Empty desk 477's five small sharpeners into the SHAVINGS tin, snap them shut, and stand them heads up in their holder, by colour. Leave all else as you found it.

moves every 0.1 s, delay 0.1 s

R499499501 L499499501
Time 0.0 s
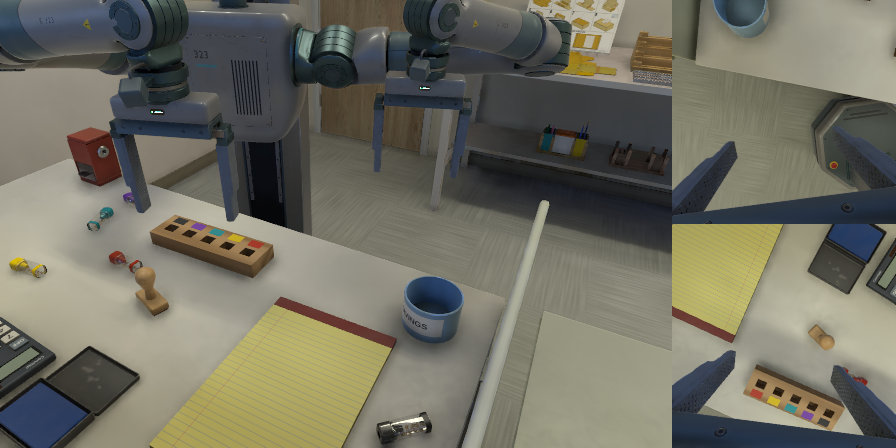C533 R445589393500600500401500516128e371534432 L537594439500600500401500516128e603548487

B499504499
B497513495
B493527489
B490540484
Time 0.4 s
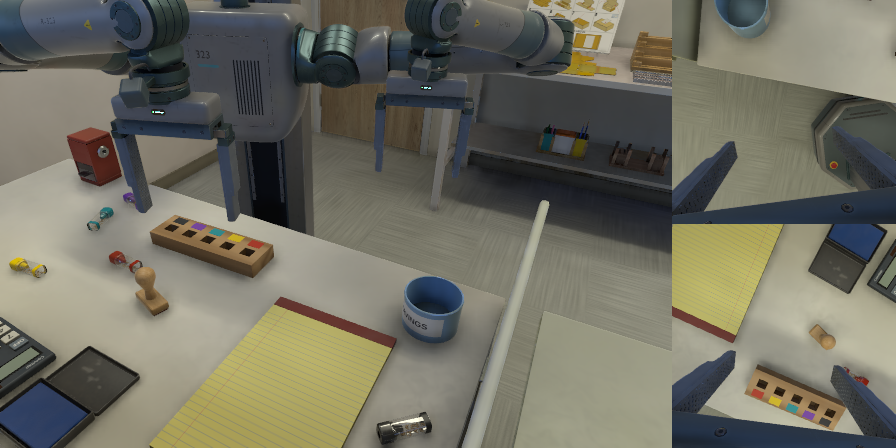C533 R447589393500600500402500518128e374534434 L540594437500600500402500518128e607548485

B488551481
B487558478
B485562476
B485563475
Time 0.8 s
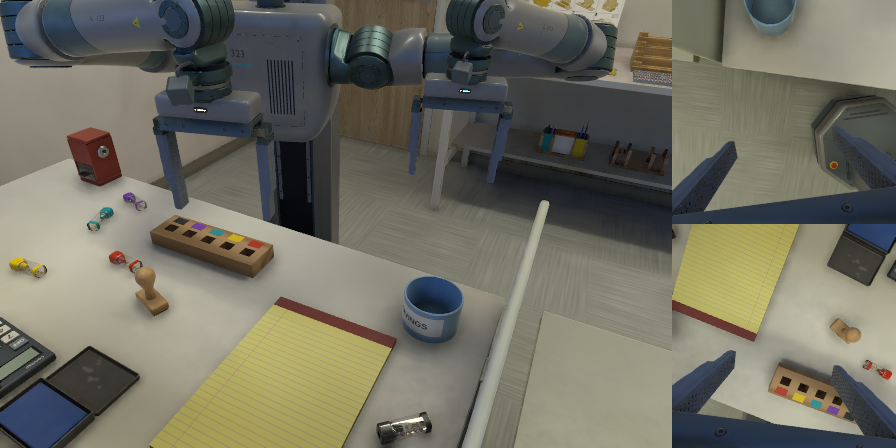C533 R460589394500600500403500523128e387533438 L555594434500600500403500523128e621548479

B486560477
B488554479
B490544483
B492533487
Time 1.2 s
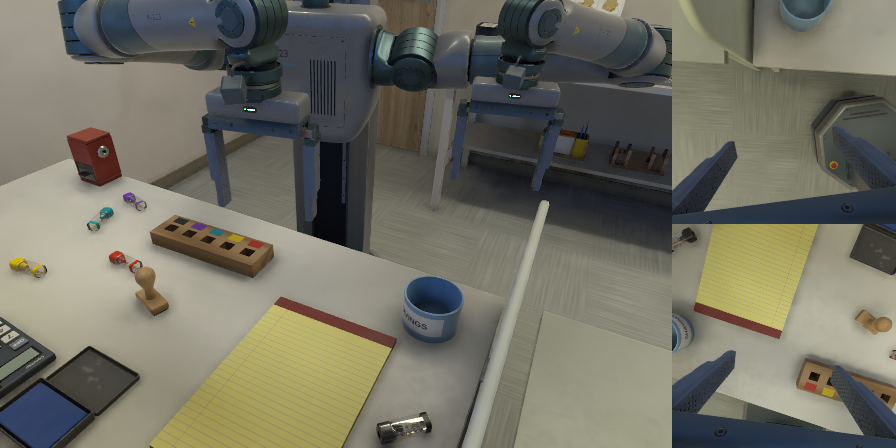C533 R477589395500600500405500530128e408534444 L574594428500600500404500530128e646548466

B495519493
hold
hold
hold
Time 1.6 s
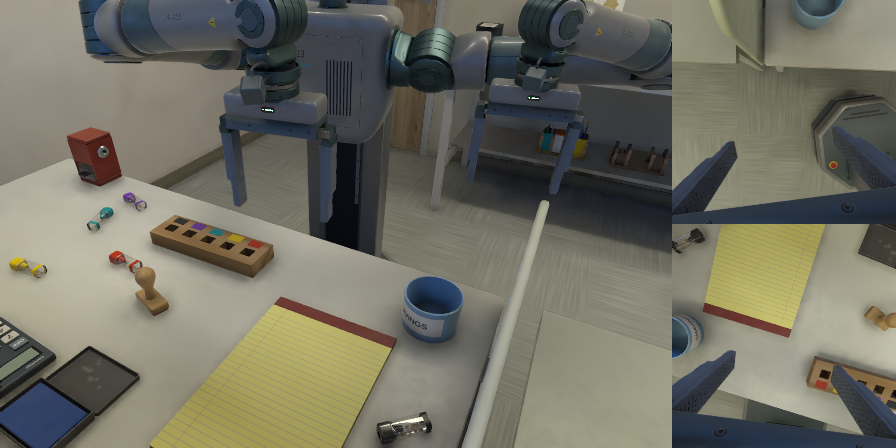C533 R479589395500600500405500531128e411534445 L577594427500600500405500531128e649547464

hold
hold
hold
hold
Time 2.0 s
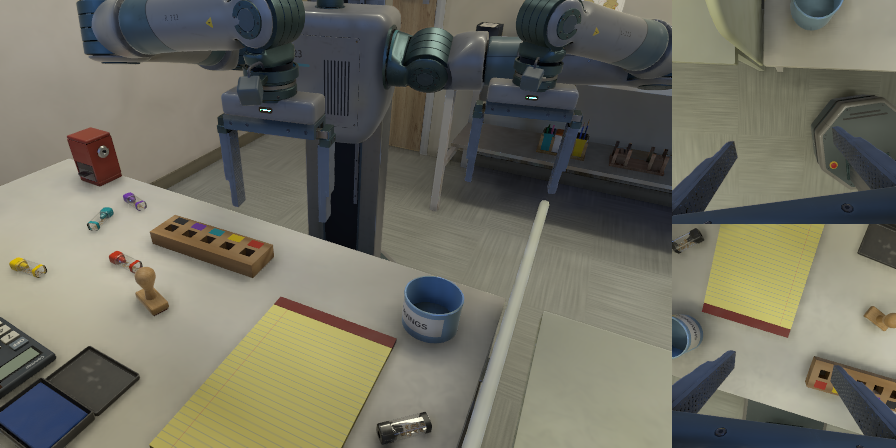C533 R480589395500600500405500531128e412534445 L577594427500600500405500531128e649548465

hold
hold
hold
hold
R492501503500496500460 L496500497498503501460
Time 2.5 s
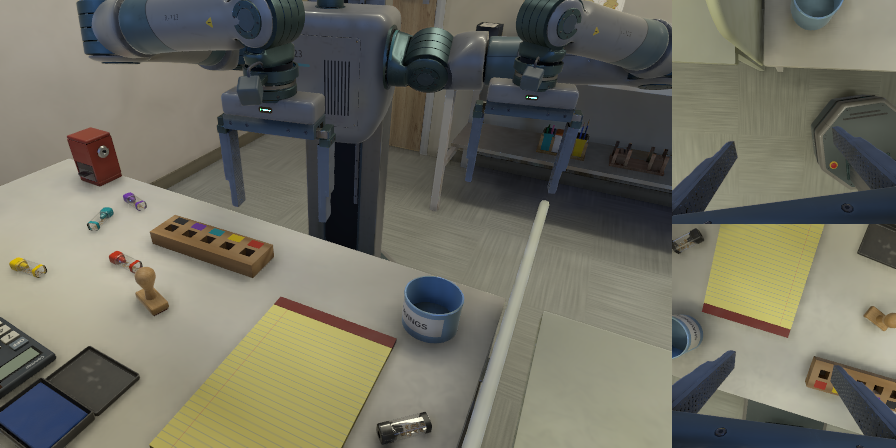C533 R479589395500600500405500531128e412534445 L577594427500600500405500531128e650548465

R483504506500492500460 L493500491495507502460
R470507509499485500460 L487501484492512503460e498503495
R460510512499480500500 L483502477489516504460
R452512514499476500460 L480503473487519504460
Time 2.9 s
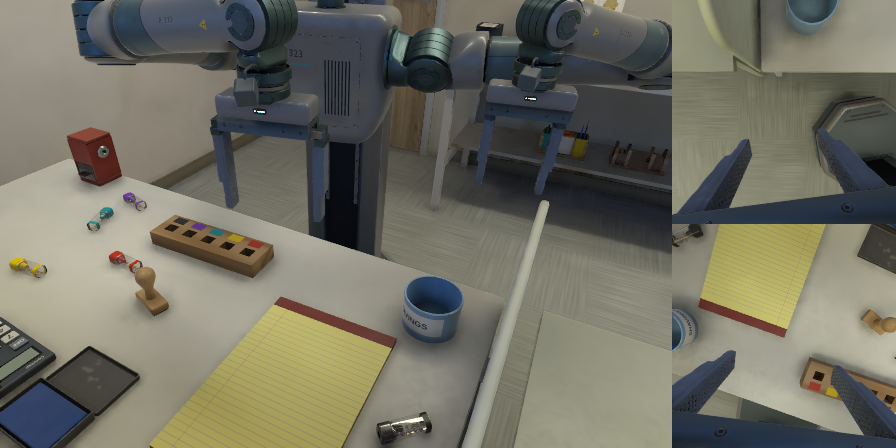C533 R474590396500600500402500522107e405535447 L575595423498600496407500538070e649548464

R449513515500474500460 L479503471485521504479
R448513516500473500460 L479502470484522504500
R447513516500473500489e454513520 L479502470484522503500
R447514516500473500500 L479502470483522502500
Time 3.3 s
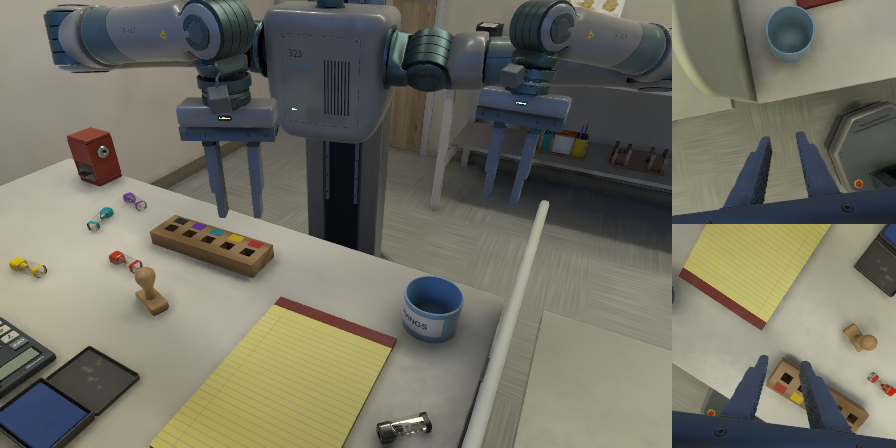C533 R459594400500600499400500495042e390540452 L569596414491598482418503557034e649549463

R446514516500473500500 L479502470483521501500
R446515516500473500500 L478502470482521501500
R446515516500473500500 L478502471482521500500
R447516516500473500500 L479502471482521500500
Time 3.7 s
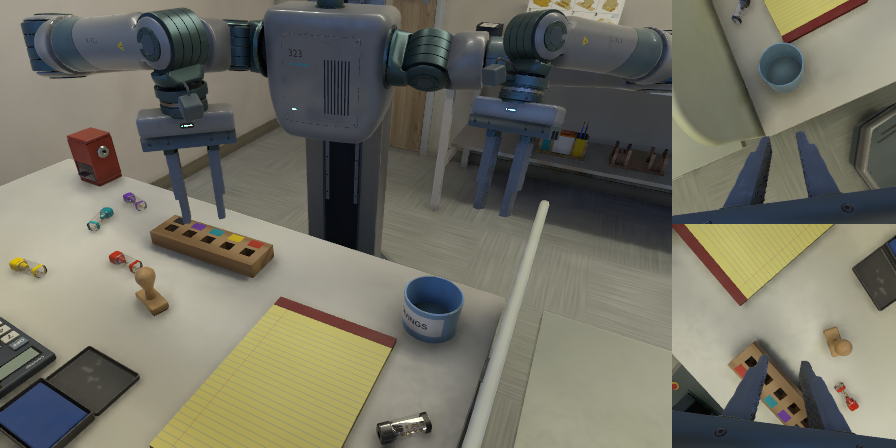C533 R445598404501600499404500470042e379543458 L563597406485594470430511571034e649549462

R447517516500473501500 L479502471482520499500
R447520517500473501500 L479501471481519498500
R447522517500473501500e465515531 L479501472481519497500
R446525517500473501500 L479501472481518497500
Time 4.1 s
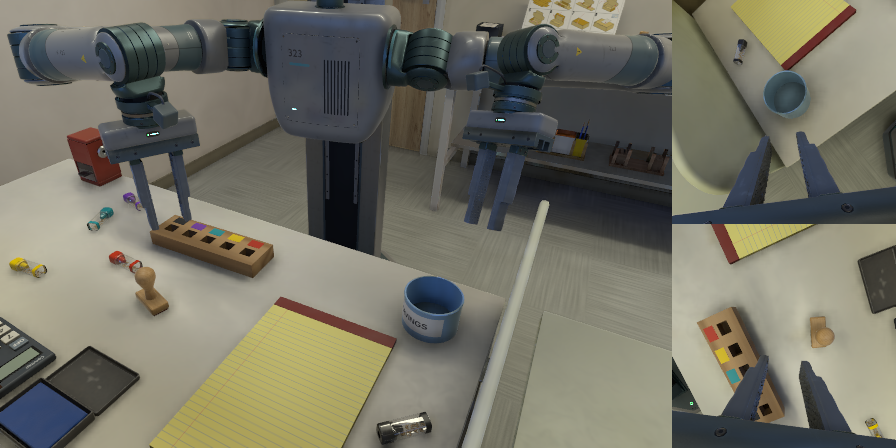C533 R427604409501600499419500442042e364550469 L556598396477587456449528581034e648550461

R447527517501473501500 L481501474482517497500
R448530516501474501500 L484500479484514497500
R452532515501476500500 L488499484488510497500
R464532511501482500500 L492499491492506498500
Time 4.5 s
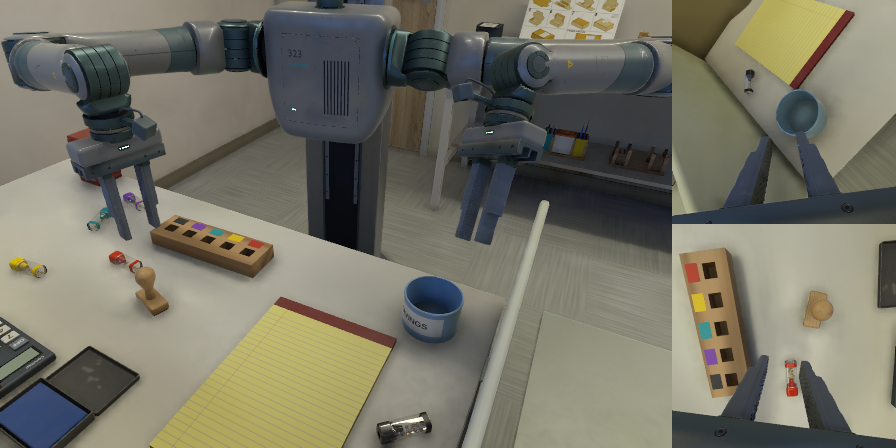C533 R413611414500600499436500424042e356554477 L551599388472579446463543583034e647551460

R478529508500488500500
R490520504
R496511502
hold
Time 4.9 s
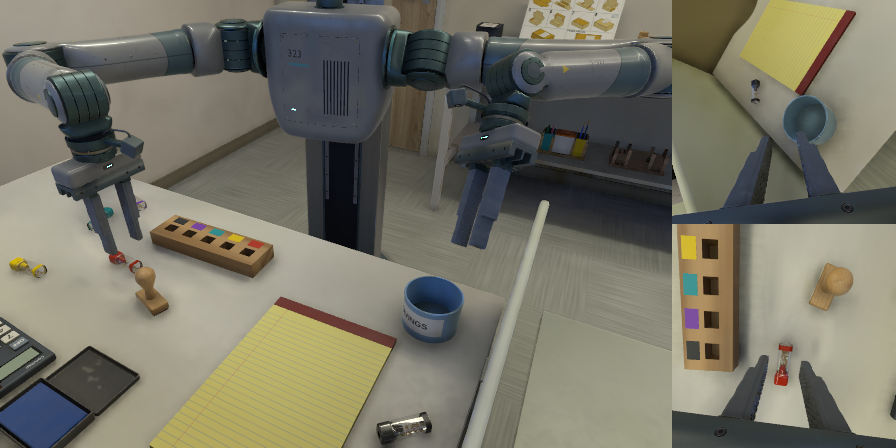C533 R404621416501600500449500414042e351560483 L549599386470576442468549581034e647551459

R499501501
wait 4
R500498501
R500498502 L500498502
hold
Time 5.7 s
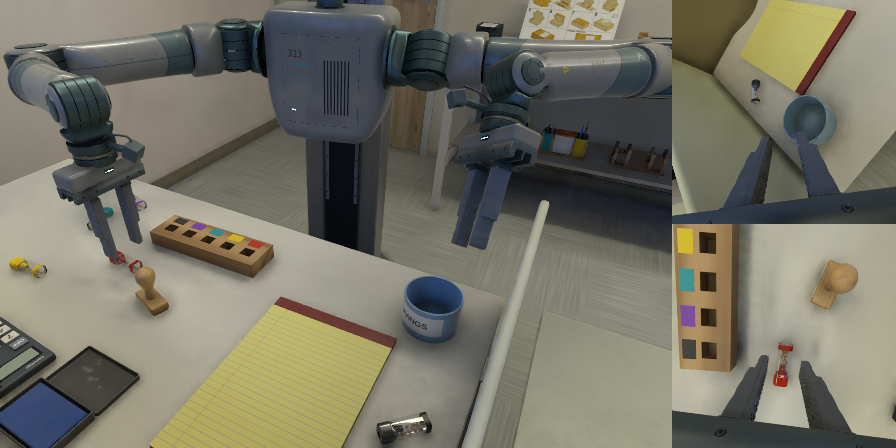C533 R404622416500600500449500414042e351560483 L549599386470576442468549581034e647551459

hold
hold
hold
R500510501
R500522500
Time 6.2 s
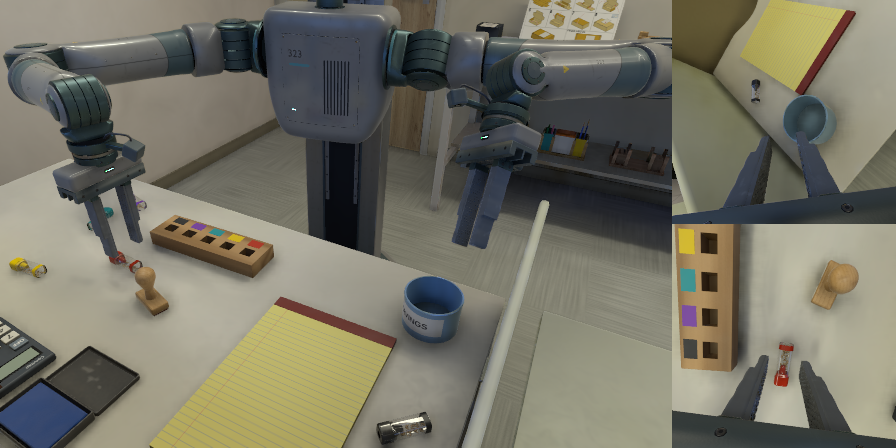C533 R404622416500600500449500414042e351560483 L549599386470576442468549581034e647551459

R500531500
R500531500e502514498
R500523500
R500512501500500500500
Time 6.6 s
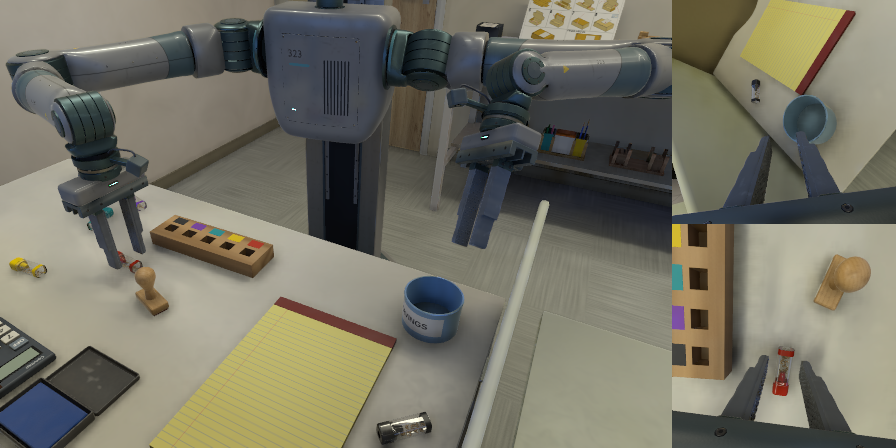C533 R404629416500600500449500414042e351564483 L549599386470576442468549581034e647551459

R500505501
hold
R500500501500500500460
R500500501500500500460
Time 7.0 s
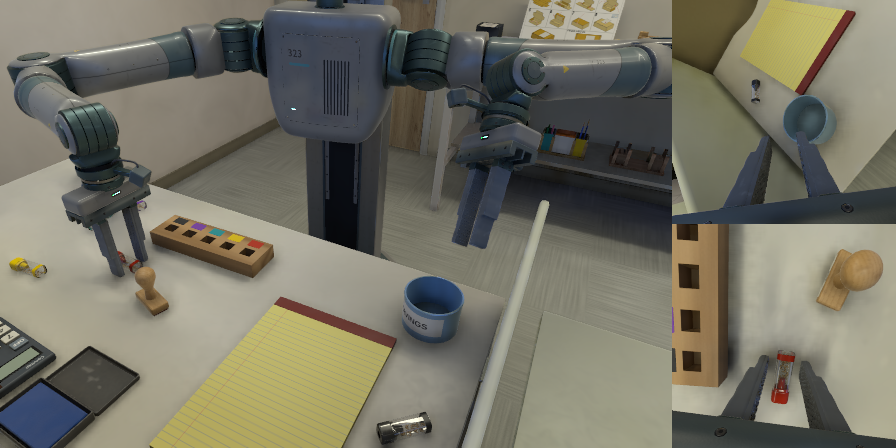C533 R404632416500600500449500414042e352565483 L549599386470576442468549581034e647551459

R500499501500500500476
hold
hold
hold
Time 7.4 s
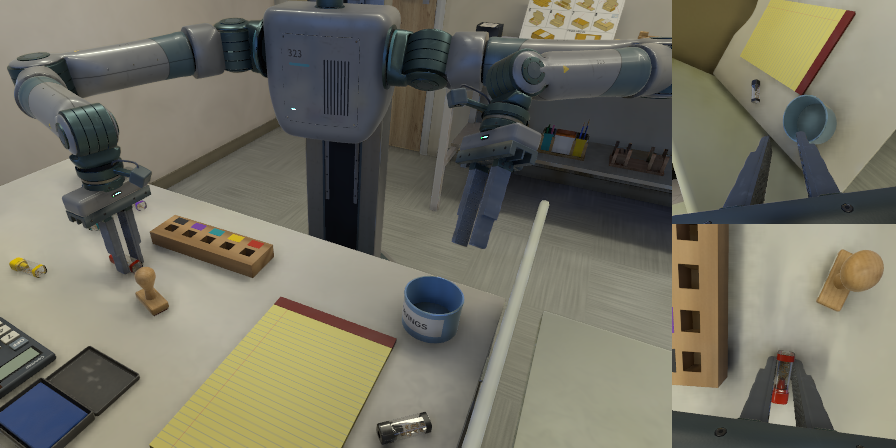C533 R404633416500600500449500414021e352565483 L549599386470576442468549581034e647551459

R501489501500501499500
R505479500501503498500
R513473499504507494500
R523472497507512490500
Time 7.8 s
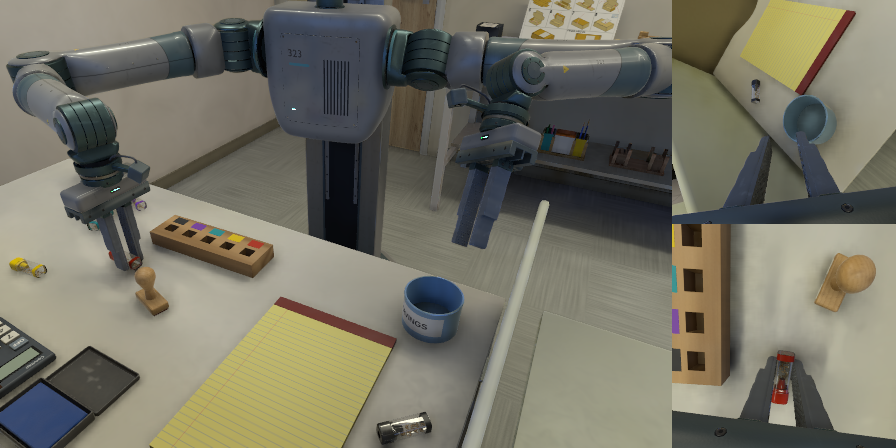C533 R405629416501600501448501415021e352564483 L549599386470576442468549581034e647551459

R531475496509516487500
R537476494510518486500
R540478494511519486500
R542479493512519486500
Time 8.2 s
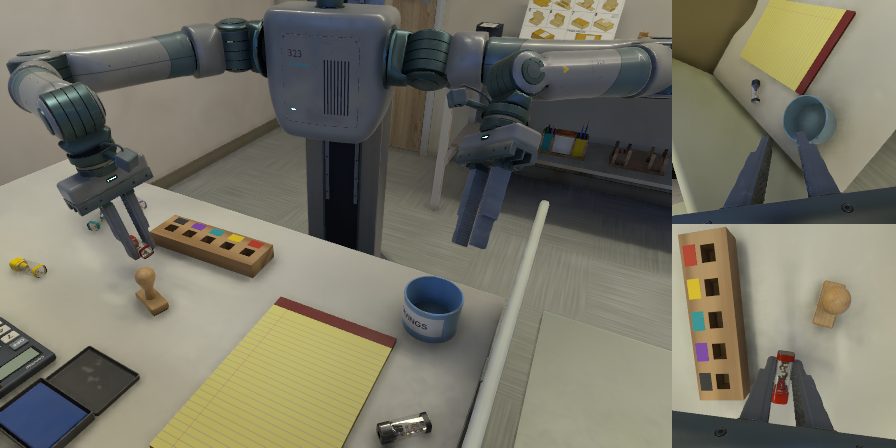C533 R416621414517598509435518427021e356562477 L549599386470576442468549581034e647551459

R544481492512520487500e520499477
R547482490513520487500 Le500499499
R549483489513520488500
R551484488513520489500
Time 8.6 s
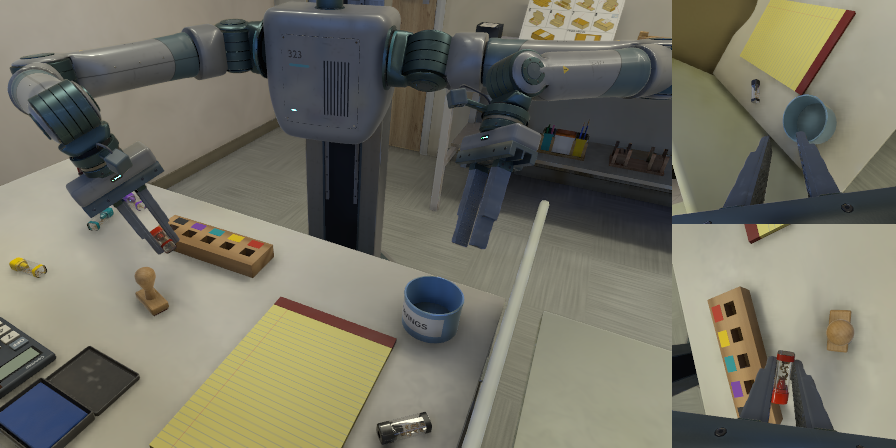C533 R430616411532593517425536445021e362562471 L549599386470576442468549581034e647551459

R553486488513520489500
R554486487514521490500
R556487486514521490500
R558488485515521490500
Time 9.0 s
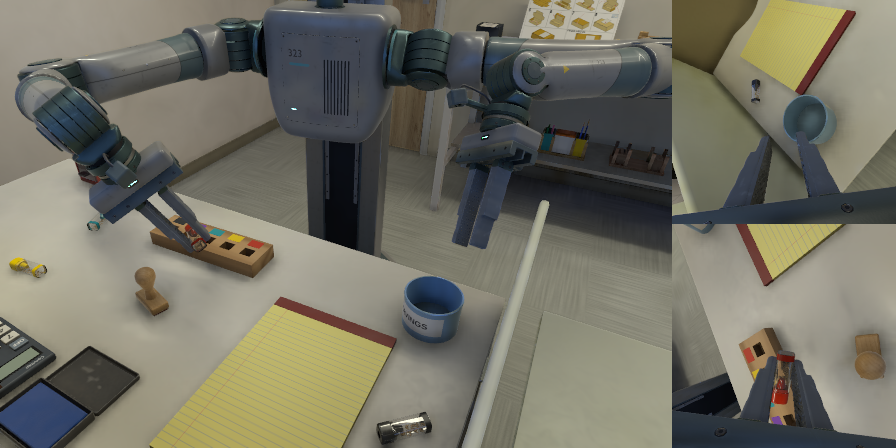C533 R446612407546586522420551468021e370564464 L549599386470576442468549581034e647551459

R560490484515520490500
R561491483515520491500e533510477
R563492482515520491500e534509478
R564492482515520492500e534509480
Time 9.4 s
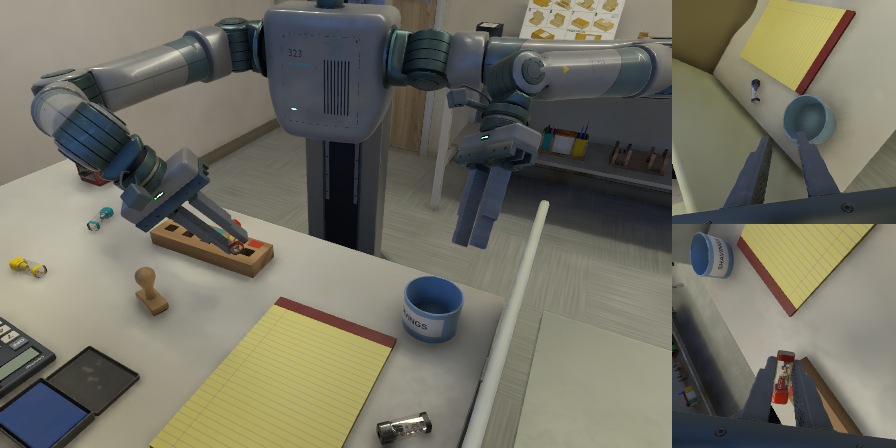C533 R464609401559577524421562494021e379567457 L549599386470576442468549581034e647551459

R566493481515520492500e536509480 L499498501
R566495480515521492500e537511480
R568496479516521492500e539511481
R569497478516521492500
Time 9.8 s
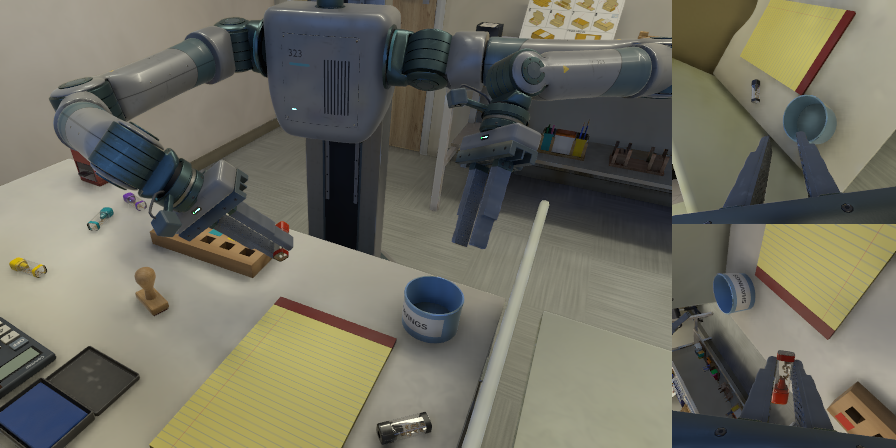C533 R485607395570568523428566521021e390570450 L549599386470576442468549581034e647551459

R570498478515520491500
R571499477515520491500
R571500476515521491500
R572501475515521491500e545514488
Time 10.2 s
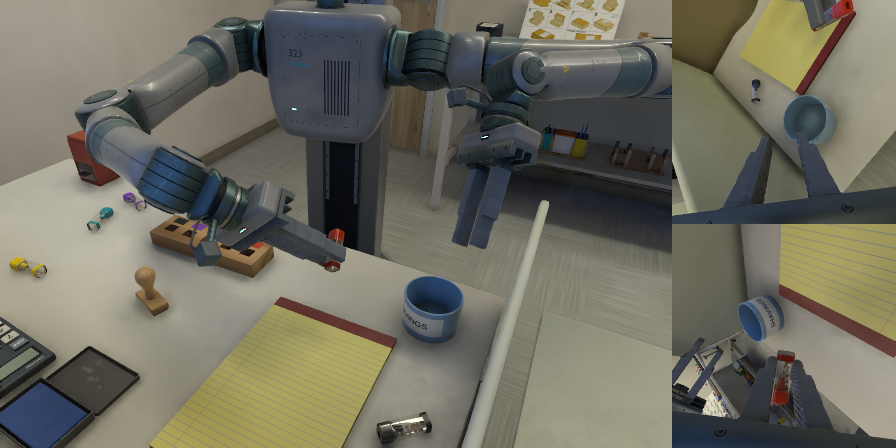C533 R506607388579558518441566546021e403574445 L549599386470576442468549581034e647550459

R572502475514521491500 L498497502498503500500
R571503475514521490500 L497495502495505499500
R568504475513520490500 L495493500492507498500
R563504476511520490500 L493493497490507497500
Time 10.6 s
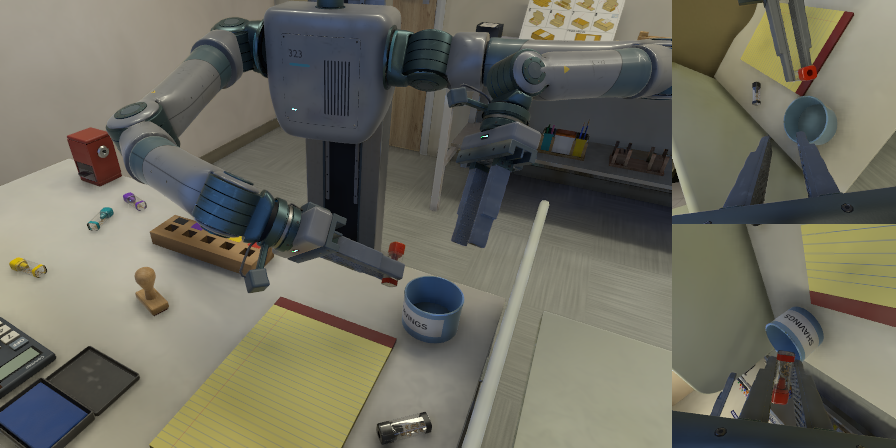C533 R525608381586549509457563565021e414577443 L549598386469575441471551581034e647551459

R552504480509517491500 L492499493492506497500
R539503485506513493500 L492504491
R523502491 L494506493
hold
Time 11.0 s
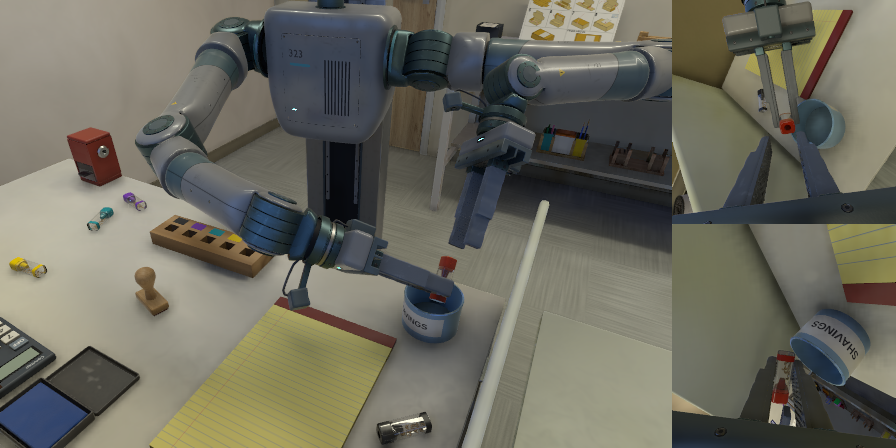C533 R541610374591541499474559577021e425583442 L547598384467571438477558578034e647551459

R503499499501502499500 L498501499499500500500
hold
hold
hold
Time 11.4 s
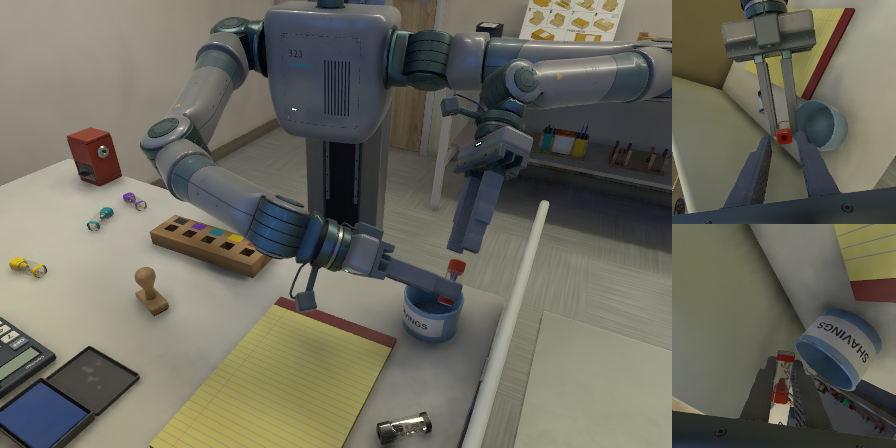C533 R543610373592540497477558578021e427584442 L546599383467570437477559578034e647551458

hold
hold
hold
R499498502
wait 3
L496504497501500500500
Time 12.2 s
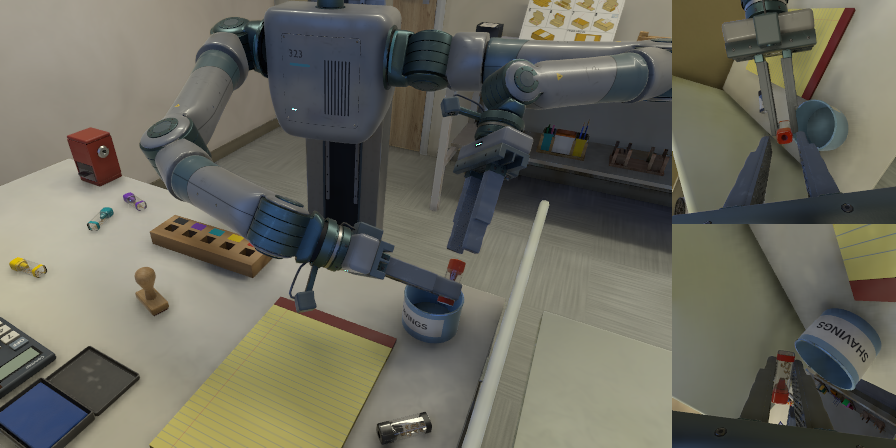C533 R543610374592540497477558578021e427584442 L546599383467570437477559578034e647551458

L494510492
L492514489
L492513489
L494509493
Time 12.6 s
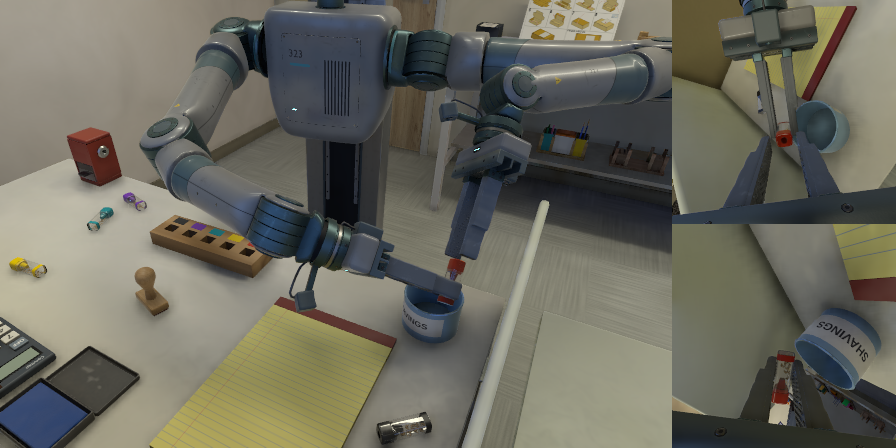C533 R543610374592540497477558578021e427584442 L545601381467571438477558578034e645550456

L497504497
hold
hold
hold
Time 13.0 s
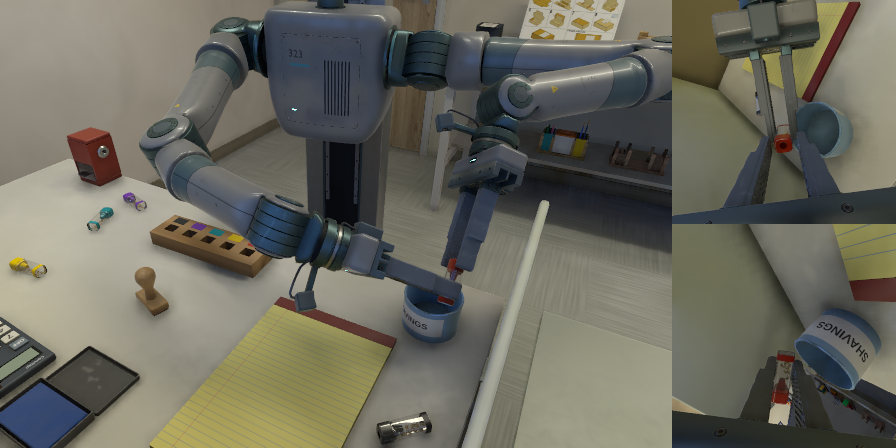C533 R543610374592540497477558578021e427584442 L544604379467571438477558578034e644550454

L499499501500500500466
hold
hold
hold
hold
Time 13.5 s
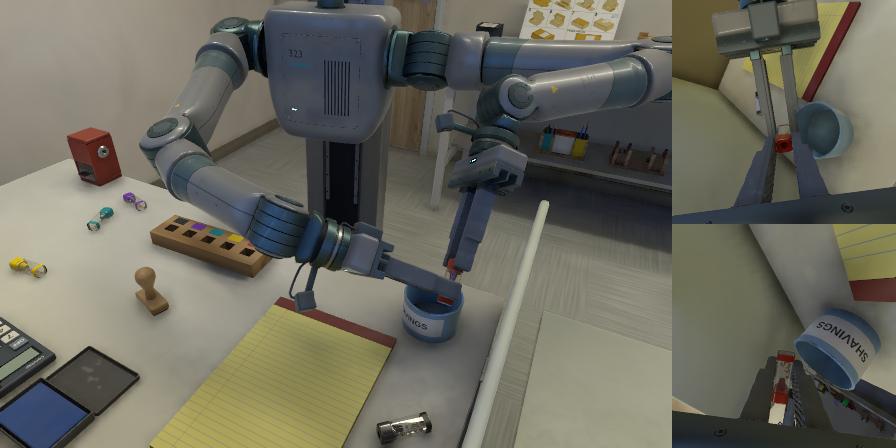C533 R543610374592540497477558578021e427584442 L544604379467571438477558578022e644550454

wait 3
L499498502
hold
hold
L500494505
L502490508500500499500
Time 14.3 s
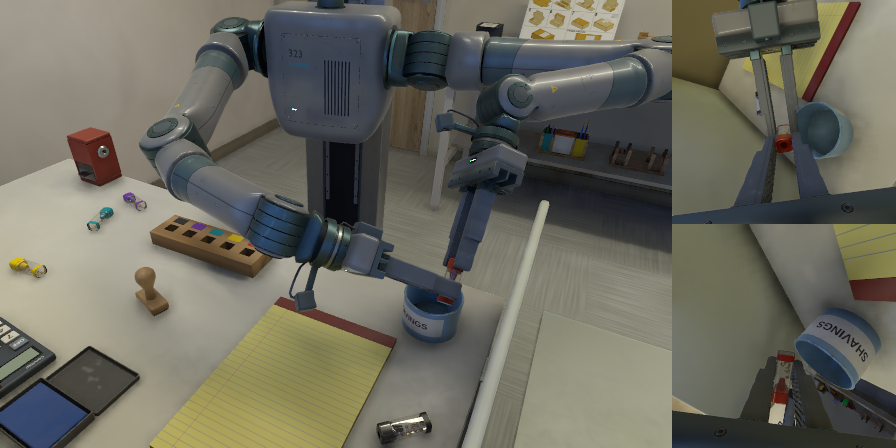C533 R543610374592540498477558578021e427584442 L544604379468571438477558578022e644550454

L504485513500499499500
L506481517500499498500
R500499502 L508480518
L508479518501499498500
